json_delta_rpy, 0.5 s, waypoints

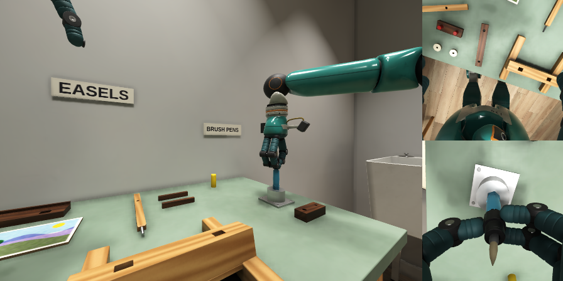R 325 -516 98, 0 0 -100, 4 100 0, 11, tips 0 -15 129, 12 15 130, -12 12 131. L 439 -15 326, 0 0 -100, 0 -100 0, 126, tips 0 75 145, 12 -74 147, -12 -74 147. Base. Camera 157 -65 180, 69 -73 -1, -73 -69 0

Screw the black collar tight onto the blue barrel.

{"right": {"position": {"x": -0.7, "y": 0.8, "z": -1.0}, "rotation": {"roll": 0.1, "pitch": -0.4, "yaw": -66.1}, "grip": 0.00, "thumb": {"thumb_x": 0.0, "thumb_y": 8.7, "thumb_z": -5.2}, "index": {"index_x": 0.0, "index_y": -8.6, "index_z": -3.7}, "middle": {"middle_x": 0.0, "middle_y": -7.6, "middle_z": -4.1}}, "left": {"position": {"x": 0.1, "y": 0.0, "z": -0.3}}}
